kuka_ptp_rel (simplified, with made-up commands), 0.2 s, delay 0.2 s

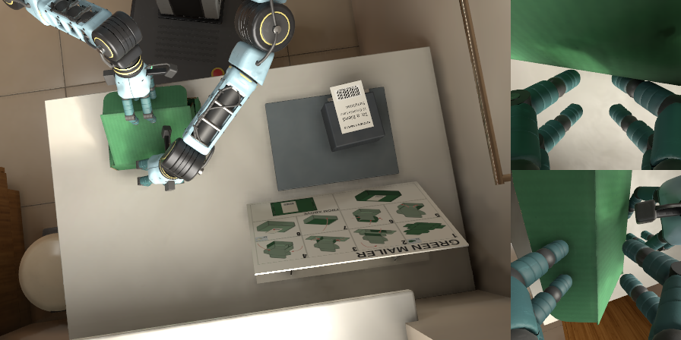R joints 29 2 -54 103 10 -103 46, 439 42 981, 36 8 -93, 91 18 37, 46, tips 19 -31 131, 19 31 131, -19 32 131, -19 -32 131. L joints 51 16 -60 53 70 -65 -55, 572 65 864, 8 -40 -91, -17 90 -40, 27, tips 19 21 131, 19 -21 131, -19 -21 131, -19 21 131. Torso joints 811. Base. Camera 685 306 2134, -12 -1 -99, -10 100 0

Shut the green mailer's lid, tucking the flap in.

R: PTP_REL {A1 -1.54, A2 0.94, A3 -1.11, A4 -0.28, A5 -1.62, A6 2.33, A7 1.09}
R: GRIP(46.9)
L: PTP_REL {A1 -0.02, A2 0.03, A3 -0.02, A4 0.17, A5 -0.07, A6 -0.03, A7 0.16}
L: GRIP(26.3)
L: SET_thumb({thumb_x -0.2, thumb_y -1.0, thumb_z 1.0})
L: SET_index({index_x 0.0, index_y 0.4, index_z 1.0})
